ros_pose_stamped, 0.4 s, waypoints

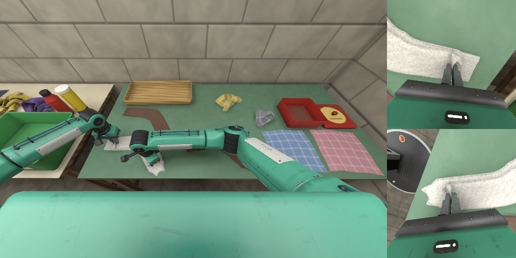R 382 209 18, 1 0 -100, 76 65 0, 4. L 494 447 17, -1 0 -100, -10 99 0, 4. Base. Head 0 54. Camera 127 4 662, 58 0 -81, 0 -100 0
right_pose: {position: {x: 0.3815, y: 0.2087, z: 0.0177}, orientation: {x: 0.416, y: 0.909, z: 0.002, w: 0.002}}
right_gripper: {position: 0.0040}
left_pose: {position: {x: 0.4937, y: 0.4473, z: 0.0174}, orientation: {x: 0.052, y: -0.999, z: 0.002, w: 0.003}}
left_gripper: {position: 0.0042}
base: {forward: 0.0000, left: 0.0000, turn_left: 0.000}
head: {pan: 0.002, tilt: 0.948}

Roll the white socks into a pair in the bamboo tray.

right_pose: {position: {x: 0.3796, y: 0.2106, z: 0.0166}, orientation: {x: 0.416, y: 0.909, z: 0.001, w: 0.002}}
right_gripper: {position: 0.0053}
left_pose: {position: {x: 0.4928, y: 0.4478, z: 0.0167}, orientation: {x: 0.053, y: -0.999, z: 0.001, w: 0.002}}
left_gripper: {position: 0.0000}
base: {forward: 0.0000, left: 0.0002, turn_left: 0.000}
